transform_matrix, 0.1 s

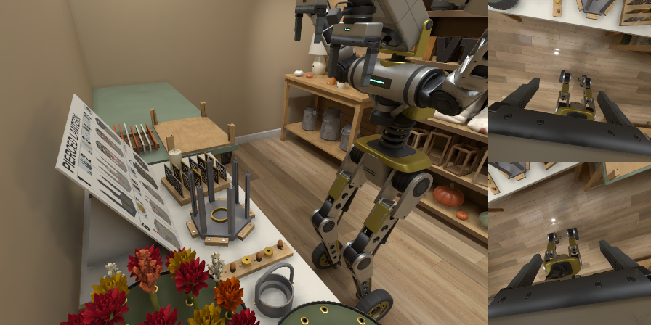R 307 -148 485, 0 0 -100, 0 -100 0, 110. L 374 149 416, 0 0 -100, 0 -100 0, 110. Base. Camera 865 693 546, -32 -82 -48, -93 36 0
right matrix: 1.000 -0.001 0.002 0.307 -0.001 -1.000 0.002 -0.148 0.002 -0.002 -1.000 0.485; gripper: 0.110
left matrix: 1.000 0.002 0.000 0.374 0.002 -1.000 0.000 0.149 0.000 0.000 -1.000 0.416; gripper: 0.110
base: 0.000 0.000 0.000

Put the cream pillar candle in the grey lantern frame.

right matrix: 1.000 -0.001 0.002 0.308 -0.001 -1.000 0.001 -0.148 0.002 -0.001 -1.000 0.485
left matrix: 1.000 0.002 0.000 0.375 0.002 -1.000 0.000 0.149 0.000 0.000 -1.000 0.416
base: 0.015 0.000 0.007
